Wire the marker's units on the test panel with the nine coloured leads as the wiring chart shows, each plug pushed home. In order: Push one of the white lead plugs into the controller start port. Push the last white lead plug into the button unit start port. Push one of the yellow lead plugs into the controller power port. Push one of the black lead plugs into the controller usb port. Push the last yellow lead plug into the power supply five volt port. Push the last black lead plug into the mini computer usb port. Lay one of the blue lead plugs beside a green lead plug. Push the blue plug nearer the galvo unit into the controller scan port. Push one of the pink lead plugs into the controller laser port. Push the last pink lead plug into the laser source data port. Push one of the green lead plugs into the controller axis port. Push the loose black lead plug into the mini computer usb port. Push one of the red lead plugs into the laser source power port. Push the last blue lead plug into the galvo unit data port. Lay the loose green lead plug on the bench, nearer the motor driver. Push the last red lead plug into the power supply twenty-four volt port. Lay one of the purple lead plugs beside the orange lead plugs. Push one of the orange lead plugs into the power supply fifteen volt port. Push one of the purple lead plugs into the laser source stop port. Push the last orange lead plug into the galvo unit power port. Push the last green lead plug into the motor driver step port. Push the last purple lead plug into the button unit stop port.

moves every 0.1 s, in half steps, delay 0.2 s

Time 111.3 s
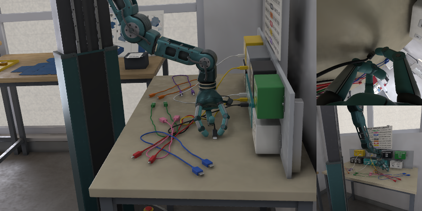C519 R535638561501577436502436423037t500529606i522513652m478513653e477554601

R502500506
R505500511500502500500
R507500510
R505500507500502500500
hold
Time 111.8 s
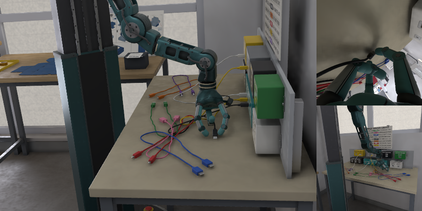C519 R535638562501577436502436423037t500530606i522513652m478513653e478554601

hold
hold
hold
hold
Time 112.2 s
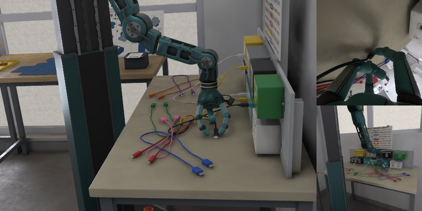C519 R536638563501577436501436423037t500530606i522513652m478513653e478553601

hold
hold
Ri490494500m511494500
Ri483490493m517490493
Ri483490492m518490491
